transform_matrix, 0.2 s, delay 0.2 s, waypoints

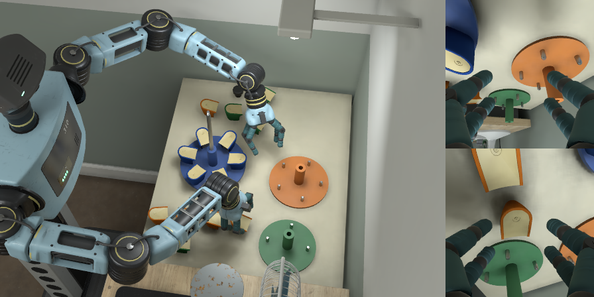R 548 38 81, 18 15 -97, 19 96 18, 60, tips 19 -38 131, 19 38 131, -19 38 131, -19 -39 131. L 592 271 113, 27 -44 -85, 89 45 5, 60, tips 18 38 131, 19 -38 131, -19 -39 131, -19 38 131. Base. Camera 670 -664 1537, -12 53 -84, 99 16 -4
right matrix: -0.966 0.189 0.178 0.548 0.217 0.965 0.150 0.038 -0.143 0.183 -0.973 0.081; gripper: 0.060; thumb: 0.019 -0.038 0.131; index: 0.019 0.038 0.131; middle: -0.019 0.038 0.131; ring: -0.019 -0.039 0.131
left matrix: -0.362 0.892 0.270 0.592 0.776 0.449 -0.443 0.271 -0.516 0.049 -0.855 0.113; gripper: 0.060; thumb: 0.018 0.038 0.131; index: 0.019 -0.038 0.131; middle: -0.019 -0.039 0.131; ring: -0.019 0.038 0.131
base: 0.000 0.000 0.000

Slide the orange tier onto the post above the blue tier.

right matrix: -0.966 0.189 0.177 0.547 0.217 0.965 0.150 0.038 -0.143 0.183 -0.973 0.081; ring: -0.019 -0.040 0.131
left matrix: -0.586 0.565 0.581 0.660 0.401 0.825 -0.398 0.252 -0.704 -0.001 -0.710 0.093; gripper: 0.061; thumb: 0.018 0.039 0.131; index: 0.019 -0.039 0.131; ring: -0.019 0.039 0.131
